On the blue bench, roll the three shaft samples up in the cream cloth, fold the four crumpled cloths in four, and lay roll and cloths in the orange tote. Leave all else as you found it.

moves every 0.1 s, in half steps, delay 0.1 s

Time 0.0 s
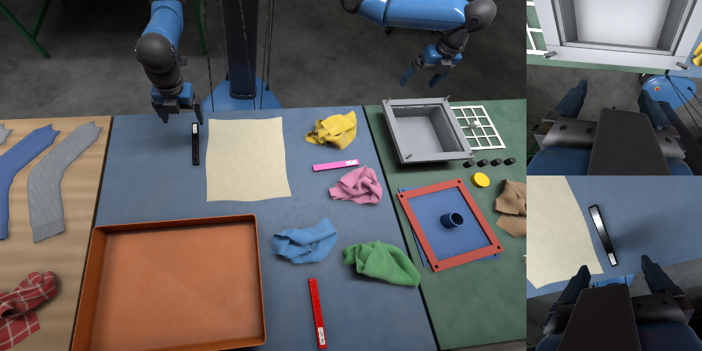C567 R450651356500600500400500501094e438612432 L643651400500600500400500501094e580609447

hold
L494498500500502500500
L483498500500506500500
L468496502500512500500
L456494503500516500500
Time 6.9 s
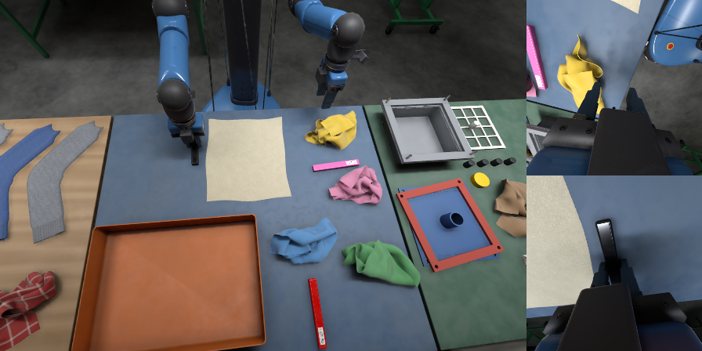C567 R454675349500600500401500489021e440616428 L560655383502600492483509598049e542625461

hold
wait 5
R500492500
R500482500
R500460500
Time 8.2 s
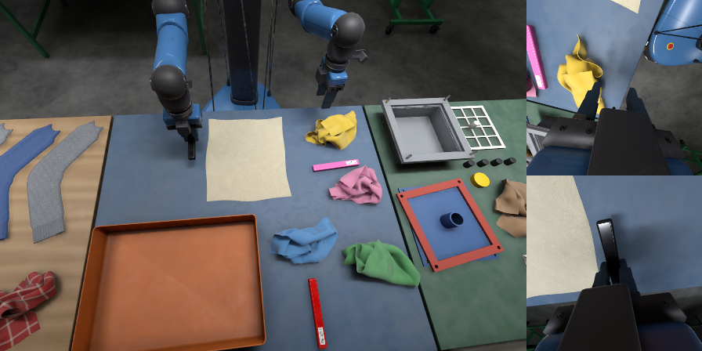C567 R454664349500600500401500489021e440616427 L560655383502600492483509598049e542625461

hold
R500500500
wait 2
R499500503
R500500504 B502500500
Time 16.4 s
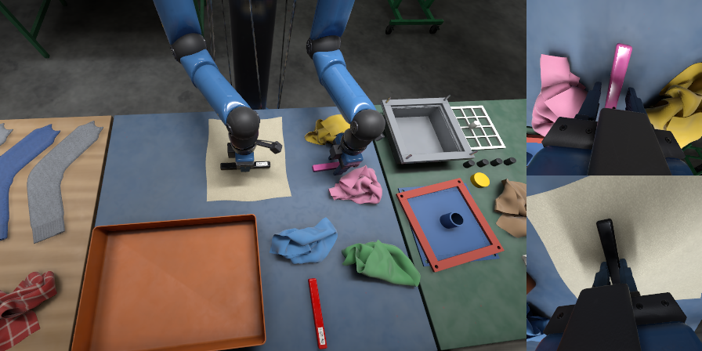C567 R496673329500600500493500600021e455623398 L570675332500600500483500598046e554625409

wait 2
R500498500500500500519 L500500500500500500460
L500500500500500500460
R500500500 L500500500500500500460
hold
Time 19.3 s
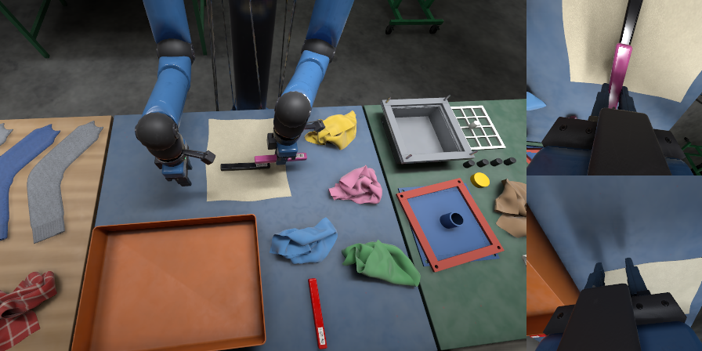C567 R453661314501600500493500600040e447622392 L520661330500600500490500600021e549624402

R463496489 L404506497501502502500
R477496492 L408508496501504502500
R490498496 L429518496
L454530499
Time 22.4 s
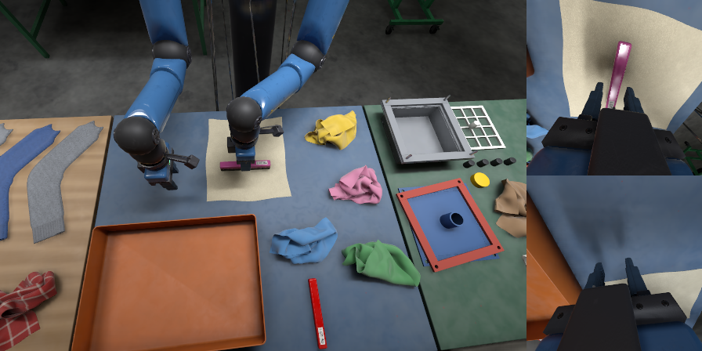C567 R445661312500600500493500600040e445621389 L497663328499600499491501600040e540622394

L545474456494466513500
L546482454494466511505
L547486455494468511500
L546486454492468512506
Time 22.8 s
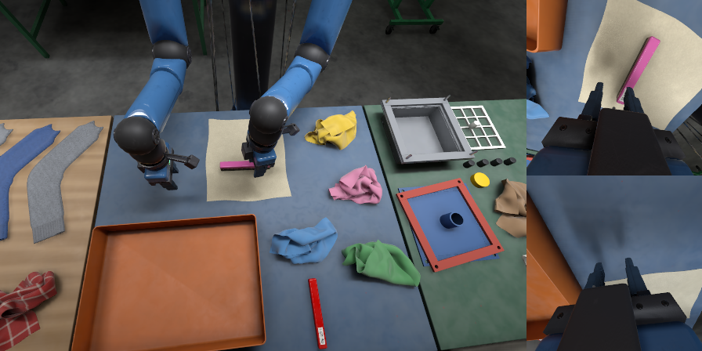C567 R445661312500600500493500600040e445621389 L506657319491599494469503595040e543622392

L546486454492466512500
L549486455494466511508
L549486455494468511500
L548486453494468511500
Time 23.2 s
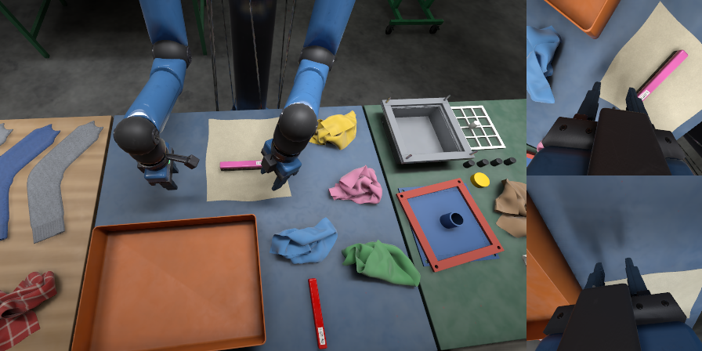C567 R445661312500600500493500600040e445621389 L516654309485598486445503584048e546621390

L545486452492466512500
L545486450491466510500
L541490447493466509500
L538494439492466507503
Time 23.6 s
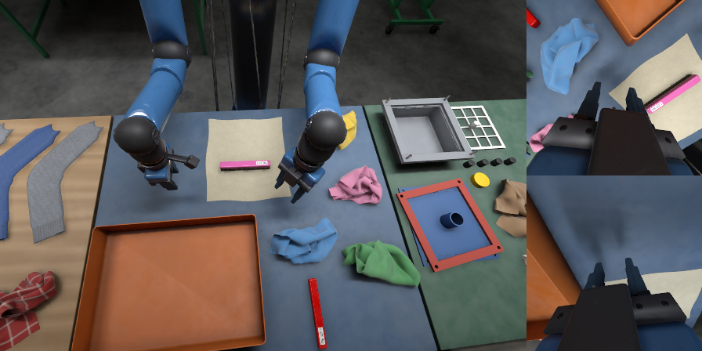C567 R445661312500600500493500600040e445621389 L526651298481595476426502567048e549621387

L533498431490466506500
L528502424489466504500
L525506417488466503500
L522508416488466503500
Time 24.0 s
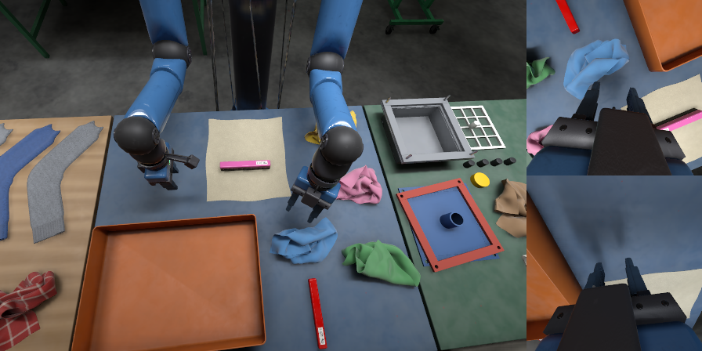C567 R445661312500600500493500600040e445621389 L534650283483592466411501546051e550618380

L520508416488466503500
L522508416488466503500
L522506416488466503500
L523508418488466503500
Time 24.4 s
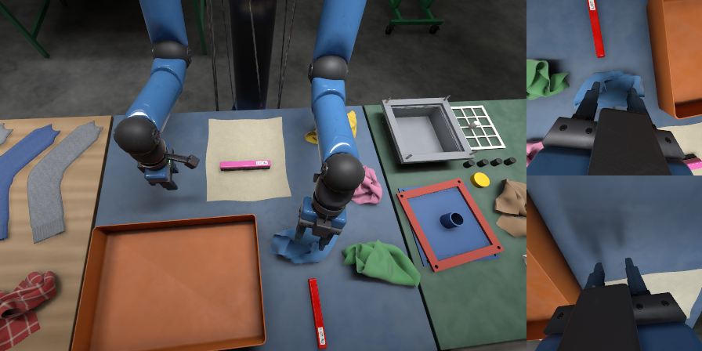C567 R445661312500600500493500600040e445621389 L539652265491589455402501521051e550614370

L522516416487466501500
L519524419489470500500
L512534439492480501500
L504542462496490501500
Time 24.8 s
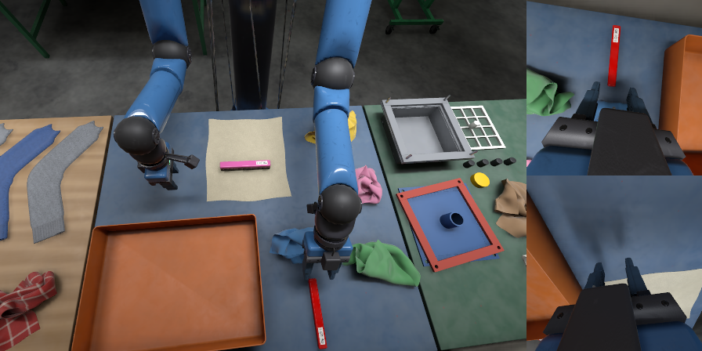C567 R445661312500600500493500600040e445621389 L543656246502585447400500496051e549605357

L501538480
L500524489
L499512498
hold
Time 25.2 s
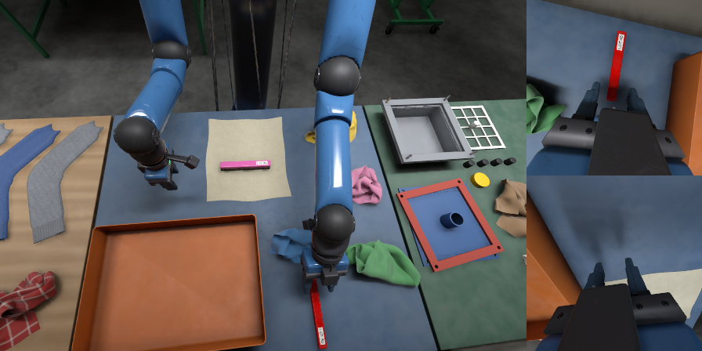C567 R445661311500600500493500600040e445621389 L544664240504584446400500492051e548599350

hold
hold
L500506500
L499514498500500500495
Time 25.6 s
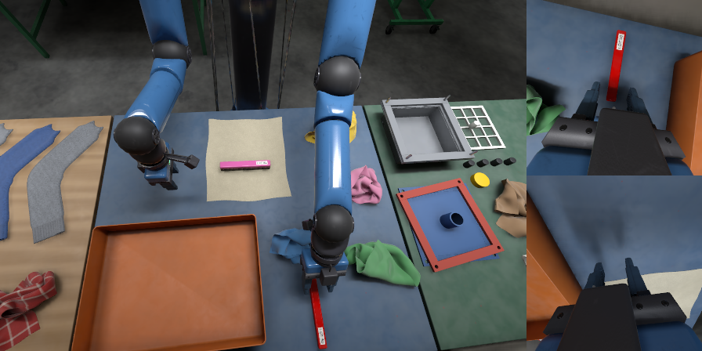C567 R445661312500600500493500600040e445621389 L544664240504584446400500492051e548599350

L500530494
L499542492500500500494
L500534494
L499518496
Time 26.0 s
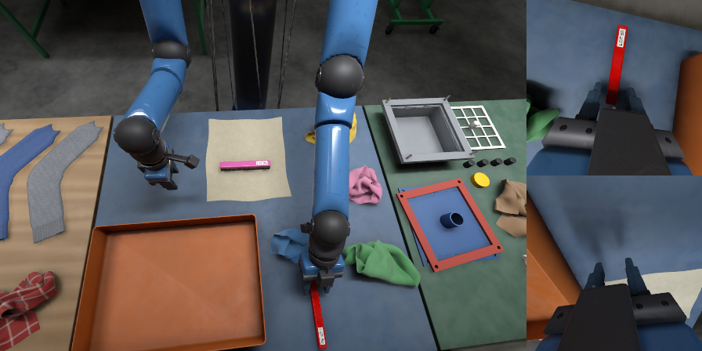C567 R445661312500600500493500600040e445621389 L544672239504584446400500492045e548594345

L500506500
hold
hold
hold
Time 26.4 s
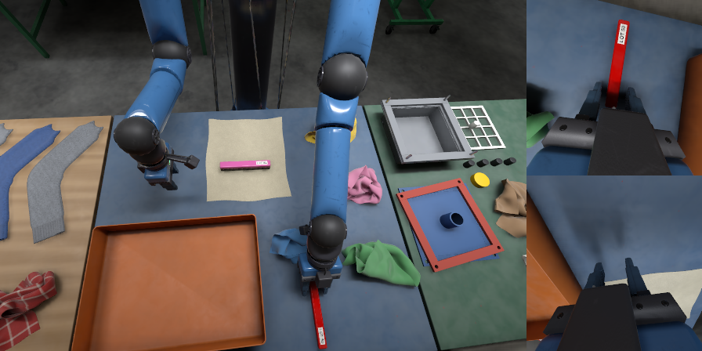C567 R445661311500600500493500600040e445621389 L544673239504584446400500492045e548593344

L500500500500500500460
L500500500500500500460
L500500500500500500460
hold
L500498500
hold
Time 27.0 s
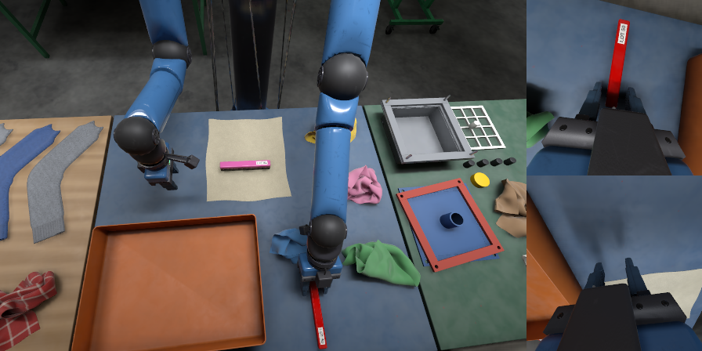C567 R445661312500600500493500600040e445621389 L544673239504584446400500492045e548593344

hold
L500500500500500500469
hold
hold
hold
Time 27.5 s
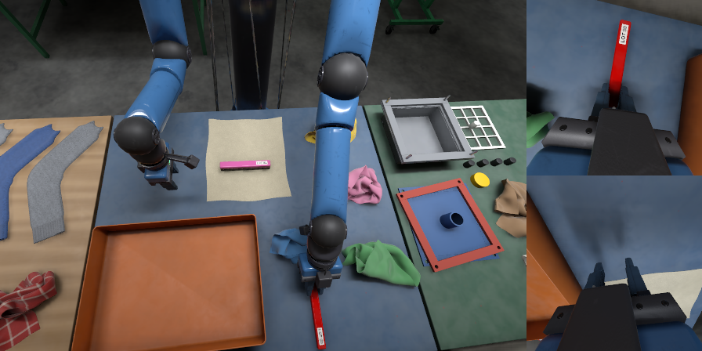C567 R445661312500600500493500600040e445621389 L544673239504584446400500492021e548592344

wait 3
L500490500
L501478502
L500462504
L499446509
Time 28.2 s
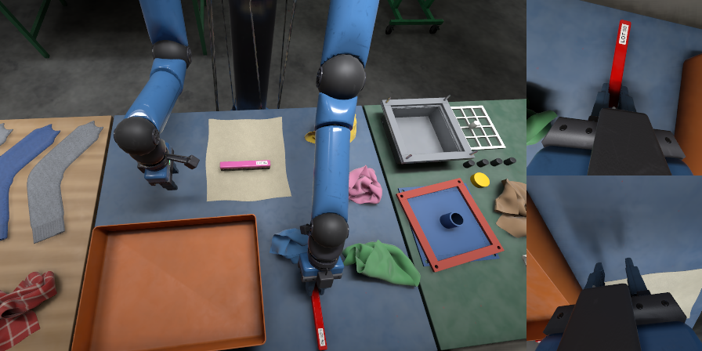C567 R445661311500600500493500600040e445621389 L544670239504584446400500492021e548594346

L499430513500502500500
L499422520499506498500
L498434538500516500500
L495454558500526500500
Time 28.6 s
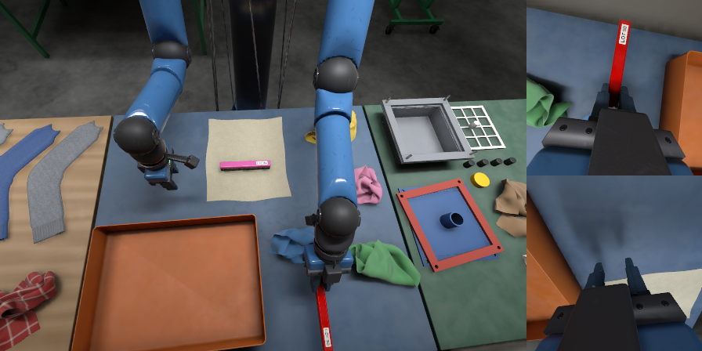C567 R445661312500600500493500600040e445621389 L544655243502584446400500496021e548602353

L495476569500532500500
L493490569500534500500
L493498569500534500500
L493500569500534500500
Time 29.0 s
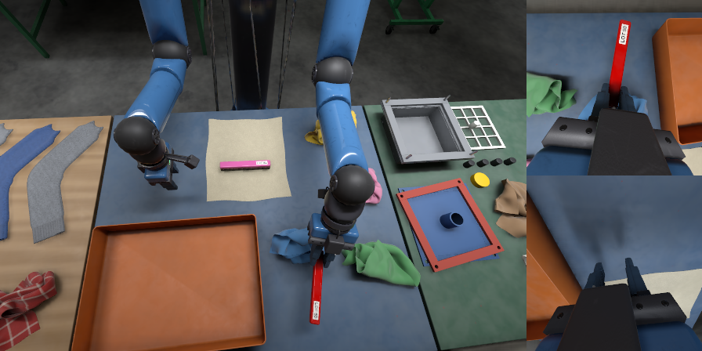C567 R445661312500600500493500600040e445621389 L542650259488584447402500522021e552614369

L491500570500536500500
L494500571500536500500
L494500571501534502500
L491500570501534502500
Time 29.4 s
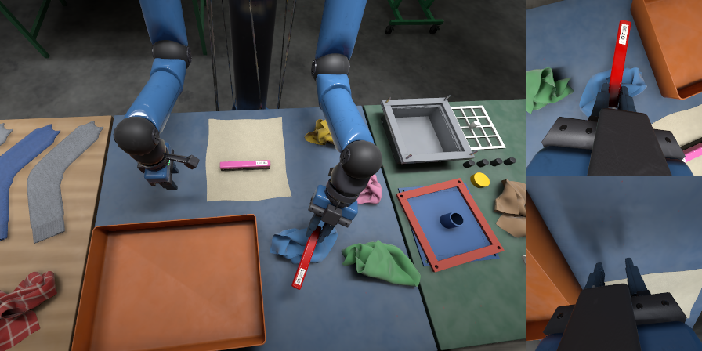C567 R445661311500600500493500600040e445621389 L541650273476584451410500544021e554618379

L489500569500536500500
L484502569500536500500
L477504567502534499500
L470504564502534499500
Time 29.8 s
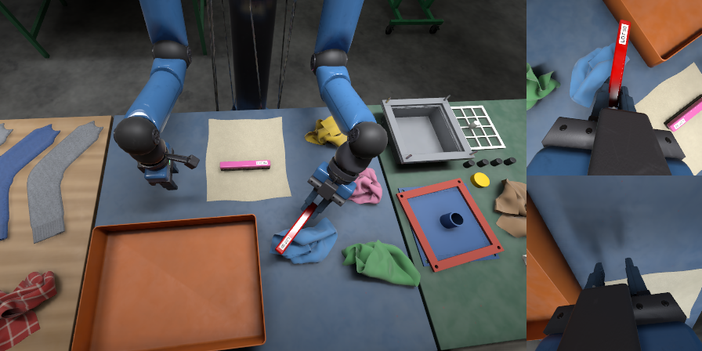C567 R445661312500600500493500600040e445621389 L538650290463584460427500568021e555622391

L461506565500534500500
L459506564501536502500
L456506563501536502500
L455506561500534500500
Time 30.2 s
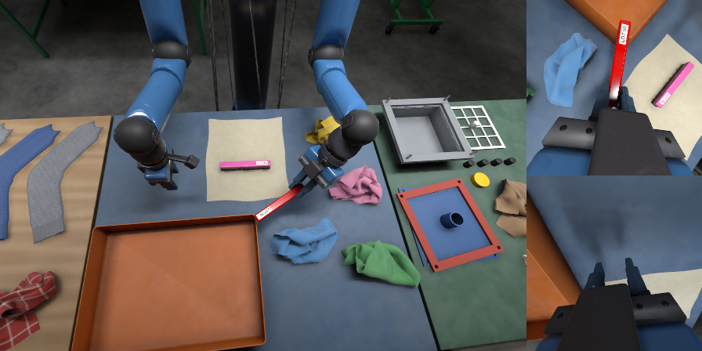C567 R445661312500600500493500600040e445621389 L529651304454584471447500585021e554623398

L456506563500534500500
L458504562501534502500
L458504562501534502500
L458508562500534500500
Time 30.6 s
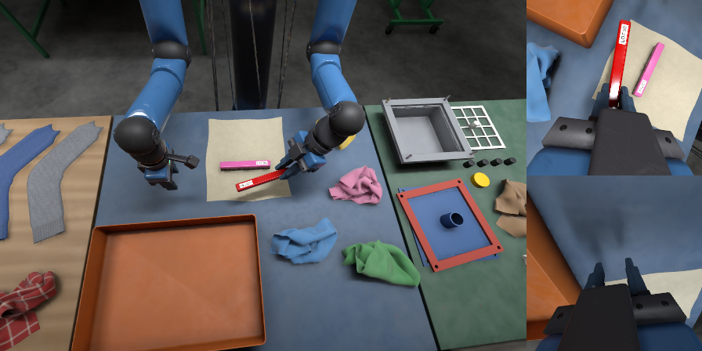C567 R445661312500600500493500600040e445621389 L519652318448584484471500596021e553624404

L456516563500534500500
L458524558500532500500
L467536541500520500500
L478544520501510502500
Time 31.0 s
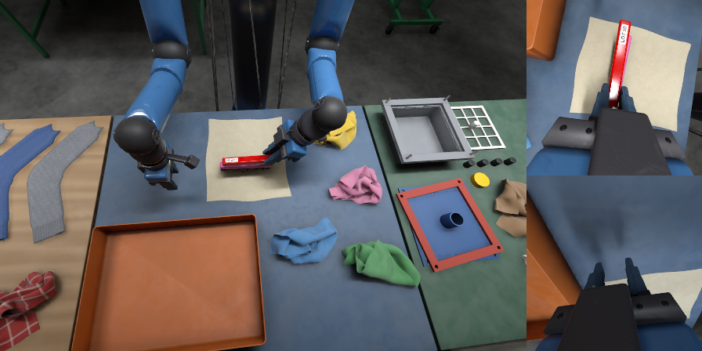C567 R445661312500600500493500600040e445621389 L511658330446584495492501600021e553625410

L487538505
L494526500500500500500
L498512501
L500502500
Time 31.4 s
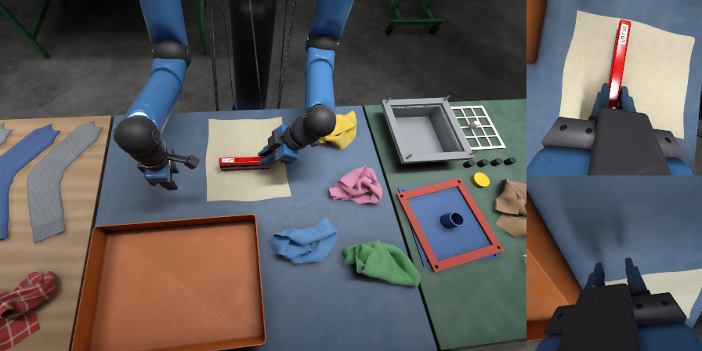C567 R445661311500600500493500600040e445621389 L509664330446584496494500600021e553625411

hold
hold
L499500498
L499502498
L499508498
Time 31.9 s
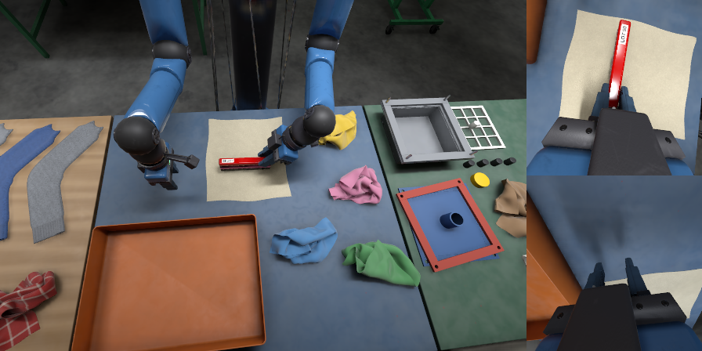C567 R445661312500600500493500600040e445621389 L509664330446584496493500600021e553625411

L502510499
L502508499
L500506500
L500506500
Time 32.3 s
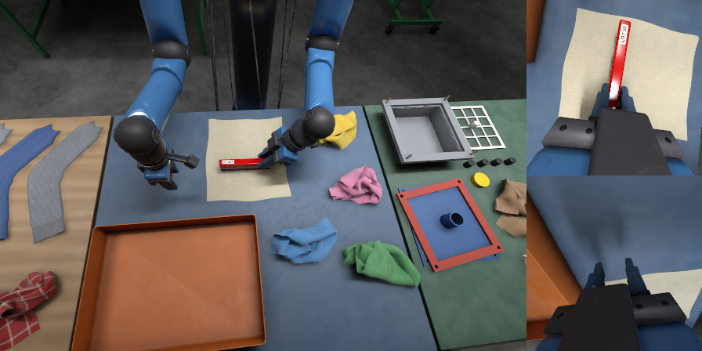C567 R445661312500600500493500600040e445621389 L509665330446584496493500600021e553625411

hold
hold
L500506500500500500519
hold
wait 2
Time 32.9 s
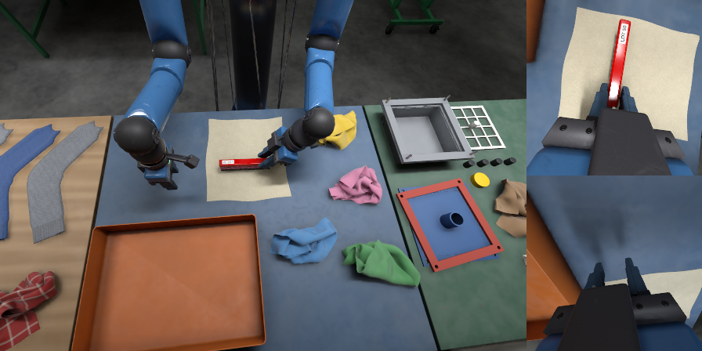C567 R445661312500600500493500600040e445621389 L509666330446584496493500600032e553625411

hold
hold
hold
hold
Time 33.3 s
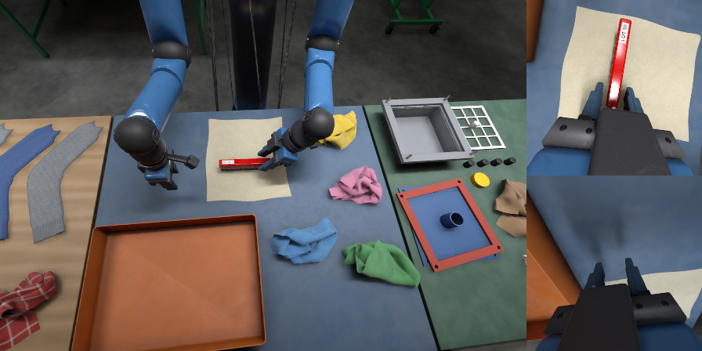C567 R445661312500600500493500600040e445621389 L509666330446584496493500600040e553625411

R506500500 L504490500
R514500499 L508482499
R525502497 L514470499501500497500
R535504495500500500497 L519462494501500493497
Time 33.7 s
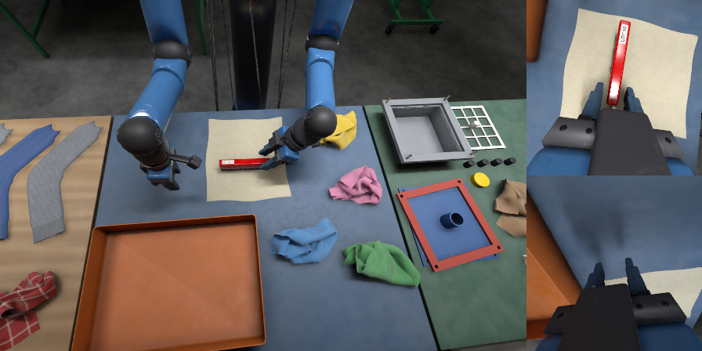C567 R447661311500600500493500600040e446621389 L510664330446584496493500600040e553625411

R546506492 L522472480502500484500
R555506491 L522488470502500473500
R557506492500500500497 L520500464503500469500
R557506492500500500497 L517506463503500469497
